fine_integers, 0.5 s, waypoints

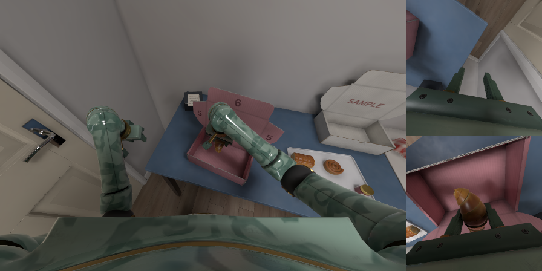R 439 -78 137, 18 -10 -98, 45 89 -1, 48. L 432 281 165, 34 1 -94, -3 100 0, 44. Base. Head 0 55. Camera 111 0 653, 57 0 -82, 0 -100 0
43852,-7821,13653,6791,28571,-812,4759,43154,28110,16514,-390,27988,45,4404,0,0,0,2,9604

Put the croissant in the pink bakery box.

46590,-2178,13807,6766,28519,-693,4660,43137,28089,16511,-388,27989,31,4404,3,-16,5,-15,9607
